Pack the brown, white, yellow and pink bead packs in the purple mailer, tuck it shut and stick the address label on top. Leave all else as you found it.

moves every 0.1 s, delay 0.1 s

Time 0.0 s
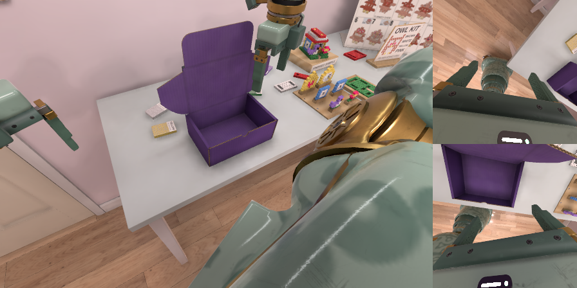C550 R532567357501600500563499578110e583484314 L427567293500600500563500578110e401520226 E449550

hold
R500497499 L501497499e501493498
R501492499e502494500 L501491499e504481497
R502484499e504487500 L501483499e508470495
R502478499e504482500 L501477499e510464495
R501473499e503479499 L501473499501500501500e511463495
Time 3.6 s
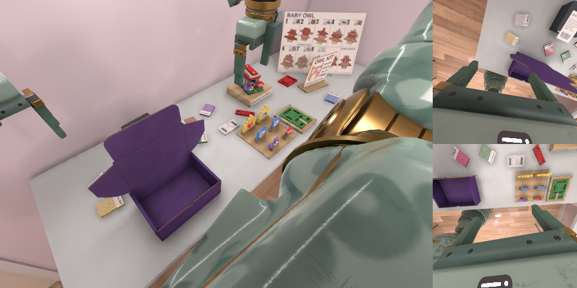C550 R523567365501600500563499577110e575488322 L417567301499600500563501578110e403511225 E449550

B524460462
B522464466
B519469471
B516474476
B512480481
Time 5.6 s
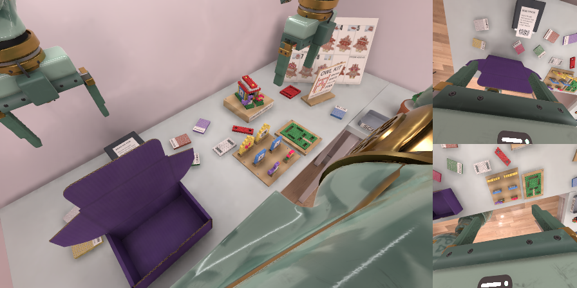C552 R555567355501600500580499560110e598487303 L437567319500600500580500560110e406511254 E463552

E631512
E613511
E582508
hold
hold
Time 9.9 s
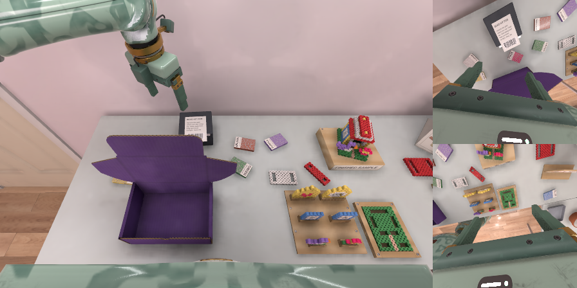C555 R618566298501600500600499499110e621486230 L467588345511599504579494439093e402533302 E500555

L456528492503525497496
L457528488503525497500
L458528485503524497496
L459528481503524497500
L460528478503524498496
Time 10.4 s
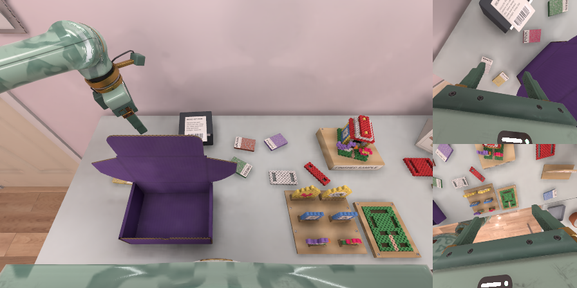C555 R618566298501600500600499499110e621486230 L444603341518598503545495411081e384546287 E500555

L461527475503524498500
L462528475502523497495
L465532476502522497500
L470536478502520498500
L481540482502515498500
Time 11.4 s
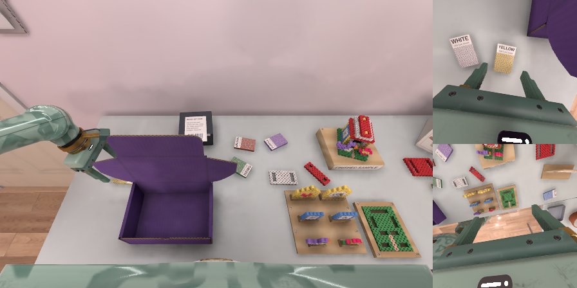C555 R618566298501600499600499499110e621486230 L419637323525597496486500401072e372558266 E500555

hold
hold
L504511500500499500495
L508521500500498500500
L509524499
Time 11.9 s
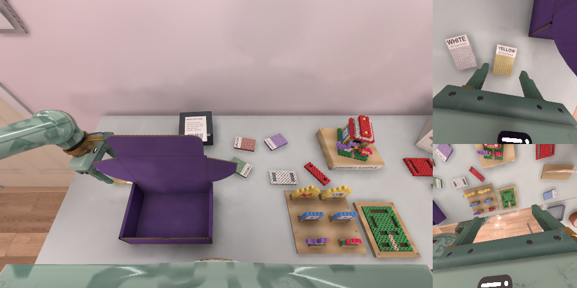C555 R618566298501600500600499499110e621486231 L420642323525597496487500401067e373559267 E500555

L507522499501499500496
L506519499501499500500
L505516499
L503509500
hold
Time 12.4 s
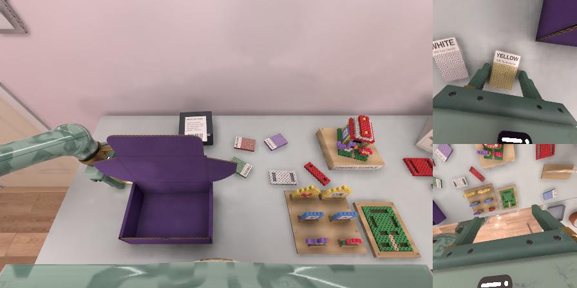C555 R618566298501600500600499499110e621486231 L423651322525597497489500401063e376565269 E500555

L501504500500500500495
hold
L500504499500500499495
hold
L500504499500500500495
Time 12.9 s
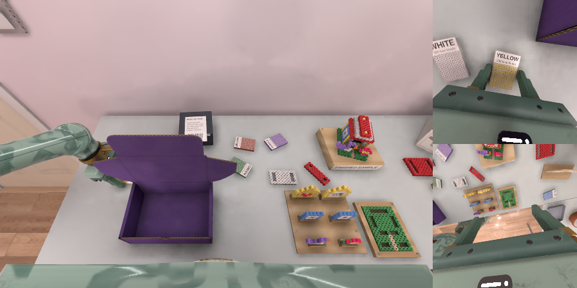C555 R618566298501600500600499499110e621486231 L423651323526597497489500401056e376565269 E500555

hold
L501504500500500500495
hold
L501504500500500499495
hold
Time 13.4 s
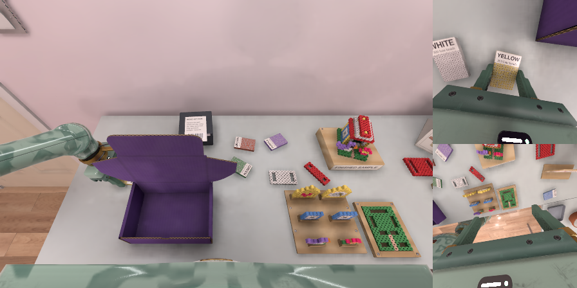C555 R618566298501600500600499499110e621486231 L423651323525597497489500401050e376565269 E500555

L501504500500500500495
hold
hold
L498493500
L494480500
L489463500
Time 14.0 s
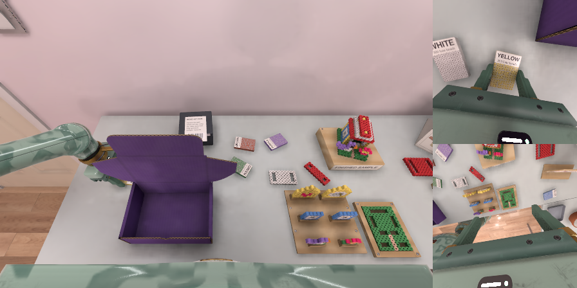C555 R618566298501600500600499499110e621486231 L423650322525597497489500401049e376565269 E500555

L486453498500500500504
L482452491
L478455483
L475464472500499499500
L473475462
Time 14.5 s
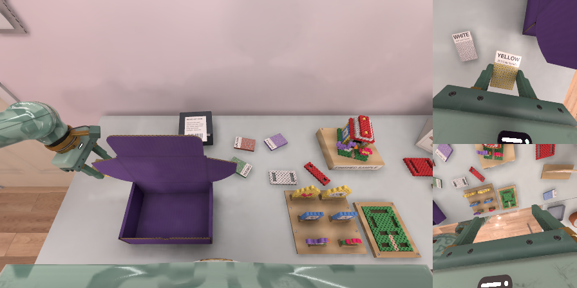C555 R618566298501600499600499499110e621486230 L415629319525597498489500401049e368553260 E500555

L476487454499498500500
L485494451499498500500
L506499455499498500500
L528500463500498499500
L544500476500498499500
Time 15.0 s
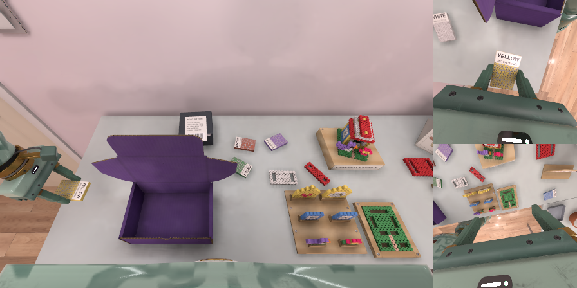C555 R618566298501600500600499499110e621486231 L407622297526597499493501400049e361539240 E500555

L552499487500498499500
L555499495499498500500
L555500498499498500500e510528537
L554505500500498499500e514528541
L553510500e520532542
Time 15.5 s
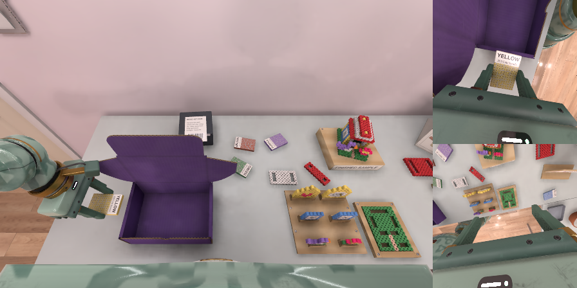C555 R618566298501600499600499499110e621486230 L434622290526597499497500400049e364547250 E500555

L546520500500498499500
L537529500
L525538499
L515542499
L507539499
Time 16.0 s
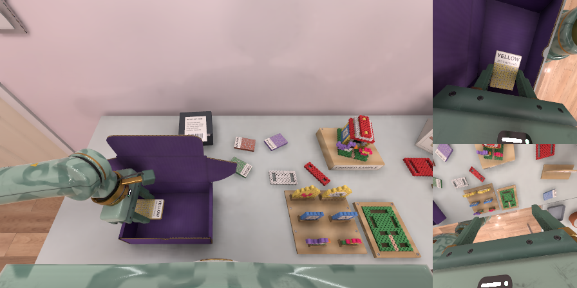C555 R618566298501600499600499499110e621486230 L455634290527596500499500400049e374565266 E500555

L502534499
L499526500
L498517500
L499508500
L500503499500500501513
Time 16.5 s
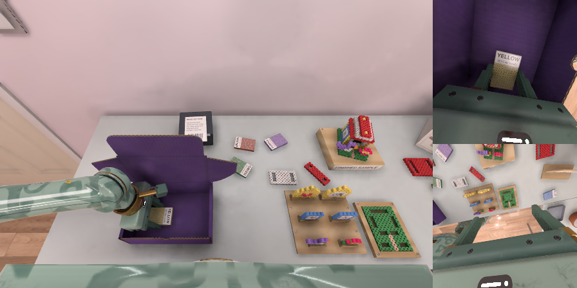C555 R618566298501600500600499499110e621486230 L457650290527596500499500400049e379573266 E500555

hold
hold
L499502499
hold
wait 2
R501501499500498501500
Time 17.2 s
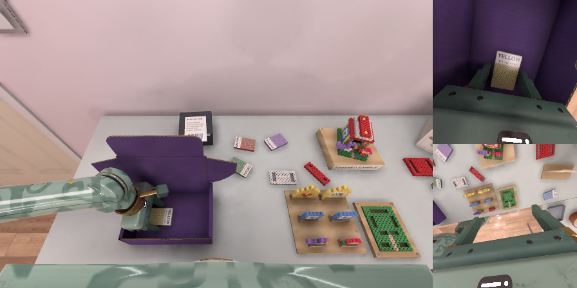C555 R618566298501600499600499499110e621486231 L457651290526597500499500400062e379573266 E500555

R502503497500494502500
R503506495501490503500
R503510493502486504500
R503513492502482505500
R501517492502477506500
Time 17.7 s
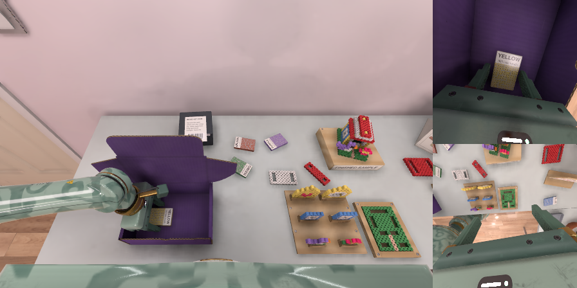C555 R620569296495600501599504516110e624491227 L457651290526597500499500400062e379573266 E500555

R498520493503472506500
R494524495505467507500
R489527498506463508500
R484528501507458508500e515540502
R478529505509454508500e515546505
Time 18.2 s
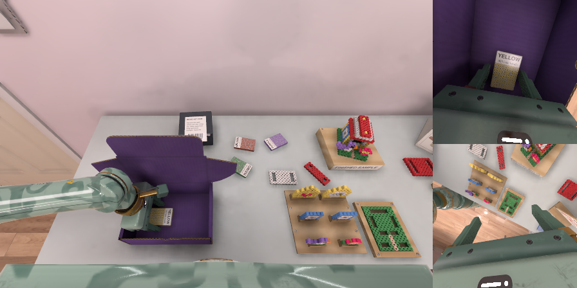C555 R617581294481598502572512568110e632507223 L457651290526597500499500400062e379573266 E500555

R471528509511450508500e512545513
R466526512513446507500e509542520
R463523515514443505500e506539527
R460518518516441504500e502534533
R459515519516440503500e499530535
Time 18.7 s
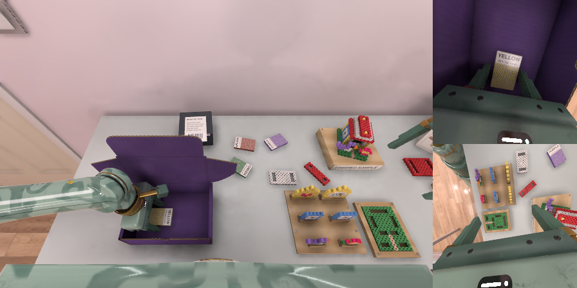C555 R601595300469595498482497598110e638530231 L457650290526597500499500400062e379573266 E500555

R460510520517440501500e496525540
R462505519517440500500e493515542
R466501519516442498500e491506541
R471499518514445496500e490499539
R474497517513448495500e487493539
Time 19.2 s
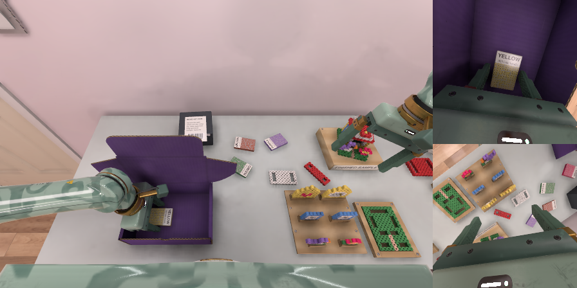C555 R581599310475597493406478525110e636541252 L457651290526597500499500400062e379573266 E500555

R479495516511451494500e488491533
R484493514510456493500e487490529
R487493512508462492500e487489526
R490493510506469493500e489489520
R493494509504475494500e491489515
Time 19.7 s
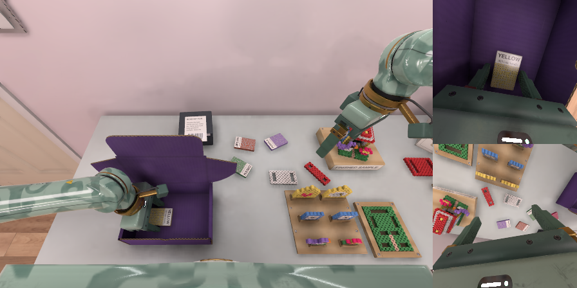C555 R572596317493600497417492445110e629536270 L457650290526597500499500400062e379573266 E500555

R496495507503482495500e493490511
R498497504502488497500e495494507
R499498502501494498500
R500499500
hold
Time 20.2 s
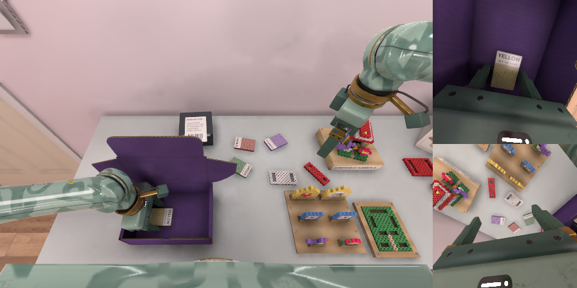C555 R570595320500600500433500426110e625533275 L457651290526597500499500400062e379573266 E500555

hold
R489503501500501501500 L500490499
R476507503500501501493 L499476499
R463511505 L496460500
R455514505500500500495 L492452500500499500500
R450515506 L481451498500499501500
